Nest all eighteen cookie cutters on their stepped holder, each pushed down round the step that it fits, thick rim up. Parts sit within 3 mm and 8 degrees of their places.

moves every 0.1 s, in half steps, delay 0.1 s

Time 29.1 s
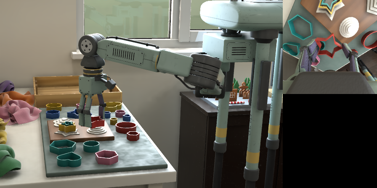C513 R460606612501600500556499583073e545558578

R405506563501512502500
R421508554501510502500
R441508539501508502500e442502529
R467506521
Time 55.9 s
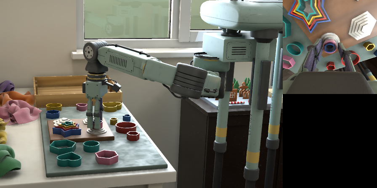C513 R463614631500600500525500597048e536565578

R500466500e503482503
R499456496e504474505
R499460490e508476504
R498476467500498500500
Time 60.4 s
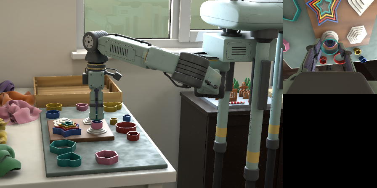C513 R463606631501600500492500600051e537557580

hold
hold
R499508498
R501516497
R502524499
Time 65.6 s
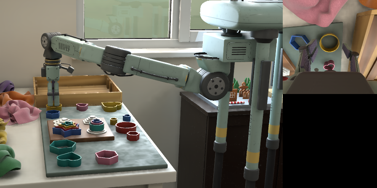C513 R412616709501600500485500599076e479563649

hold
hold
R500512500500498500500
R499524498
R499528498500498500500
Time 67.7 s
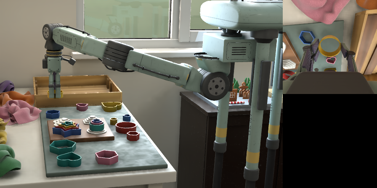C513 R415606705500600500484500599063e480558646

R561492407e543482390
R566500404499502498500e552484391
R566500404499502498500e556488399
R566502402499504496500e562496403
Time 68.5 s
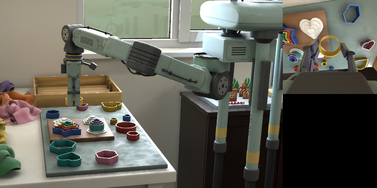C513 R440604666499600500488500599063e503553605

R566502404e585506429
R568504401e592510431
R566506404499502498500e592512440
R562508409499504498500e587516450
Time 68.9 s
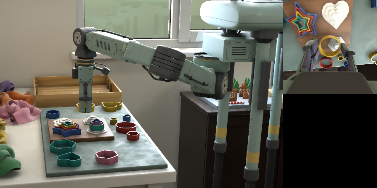C513 R453605646499600500490500599063e520554589

R555510420e579516458
R538506446
R521504468
R508502487
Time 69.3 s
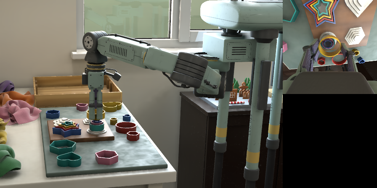C513 R463606632500600500491500600063e536557581

hold
hold
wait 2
R498508501500502500500
R499518503
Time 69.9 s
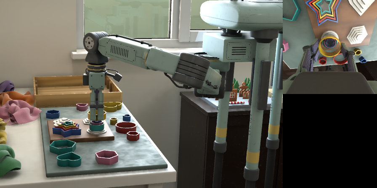C513 R463607631500600500492500600063e537558580

R501530502
R500534500
R500534500
R500530500e501508497
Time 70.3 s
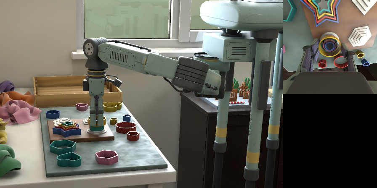C513 R463612631500600500492500600063e537560579

R500524500
R500514500
R500510500
R500510500
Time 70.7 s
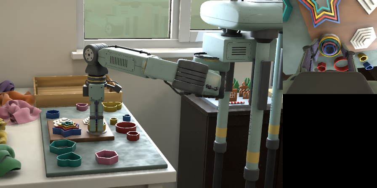C513 R463616631500600500492500600063e537562579

R500508500
hold
hold
R500502500500500500510
R500500500500500500509
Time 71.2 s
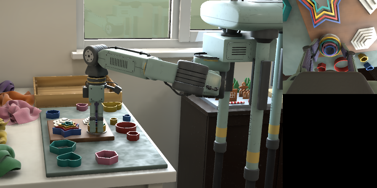C513 R463617631500600500492500600063e537563579

hold
hold
hold
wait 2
R500482500
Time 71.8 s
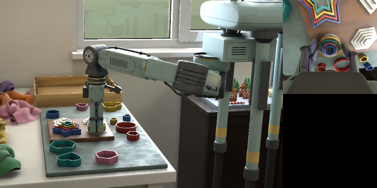C513 R463617631500600500492500600072e537563579

R500464500
R503448501
R506446505
R521462514500494500500e512474505
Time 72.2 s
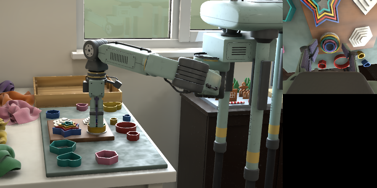C513 R464611631500600500492500600072e537560579

R540488527500488500516e523480499
R566514544500482500500e534488494
R582530554500478500500e536492493
R587542557499476498500e532494494
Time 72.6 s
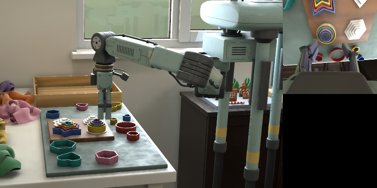C513 R471607636500600500485500599076e541556579

R577546553501478497500e523498495
R556538539502484499500
R530522522502492499500
R513510508
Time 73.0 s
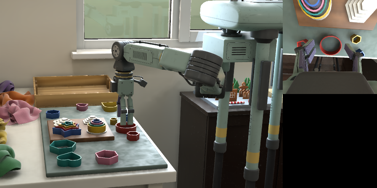C513 R487616646500600499470500595088e547555578

hold
hold
hold
hold
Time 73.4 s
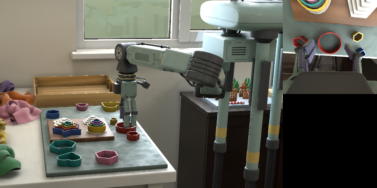C513 R489617647500600500469500595088e547556578

R500512500500498500500
R500524500
R500526500
R500522500500500500482
R500516500
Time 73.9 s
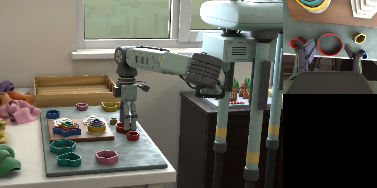C513 R489621647500600500468500595088e546558577

hold
R500502500
hold
hold
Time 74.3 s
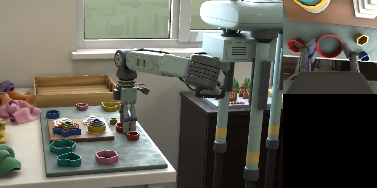C513 R489623647500600500468500595075e546558577

hold
R500500500500500500494
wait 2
R500484500
R498462501
R494434495e509470508
R486420490e507464510
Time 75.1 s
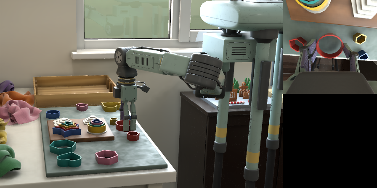C513 R489619647500600500468500595075e546557578

R465430475500496500500
R444456463500494500500
R429482453500494500500
R421498449500494500500
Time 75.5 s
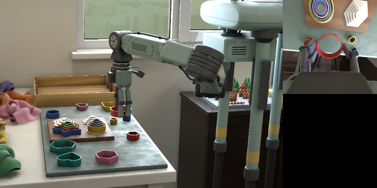C513 R482606643500600500466500594075e546552579

R426506450498492501500e471504507
R433508454e473500508
R454506468499496503500
R473504481
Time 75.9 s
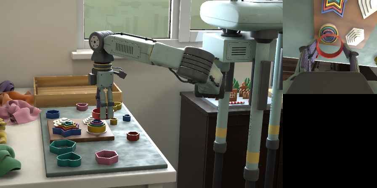C513 R467606633501600500462500593075e540554581

hold
hold
hold
R500500500
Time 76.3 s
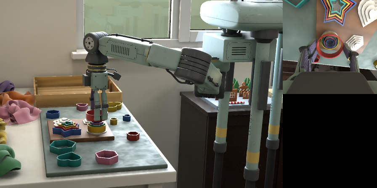C513 R464606631500600500461500592075e539554581

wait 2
R500510500500498500500
R500520500
R500532500
R500538500
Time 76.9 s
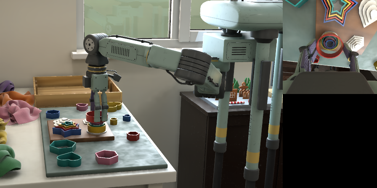C513 R464608631500600500461500592075e539555580

R501538502
R498534501
R500526500
R500518500
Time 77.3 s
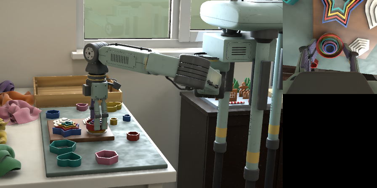C513 R463617631500600500461500592075e538560579

R500512500
R500510500e501494502
Re501494502
hold
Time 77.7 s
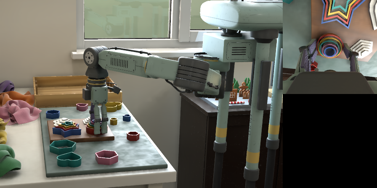C513 R463619631500600500461500592075e538560579

hold
R500502500500500500510
R500500500500500500509
hold
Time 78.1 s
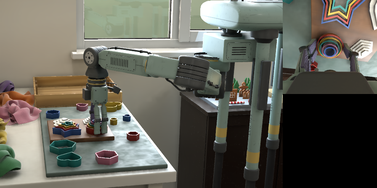C513 R463619631500600500461500592075e538559579

hold
hold
hold
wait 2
R500482500
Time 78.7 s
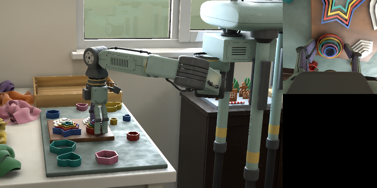C513 R463619631500600500461500592084e538559579

R500462500
R500442500
R501434504
R504452513
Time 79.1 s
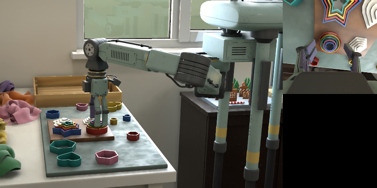C513 R464610631500600500461500592084e538557580

R511478530499498498460e495478510
R520498557500496500460e489478512
R530504583500494500460e479484513
R536516596500494500460e459516509
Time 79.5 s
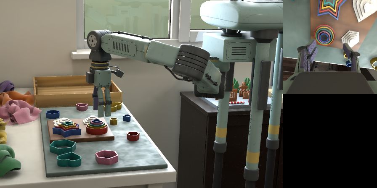C513 R466606639500600500459500591076e537552582

R536528602502494499466e449524512
R532542597502494499500
R531546587502494499500
R522534558500496500500
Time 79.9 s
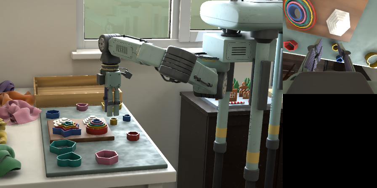C513 R474612659500600500455500589042e528554585

R512520532
R504508511502498499500
hold
R500500500
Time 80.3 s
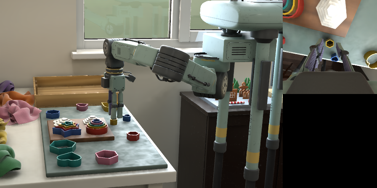C513 R476616665500600500453500588039e523554588

hold
hold
R500512500
R500524500
R500530500
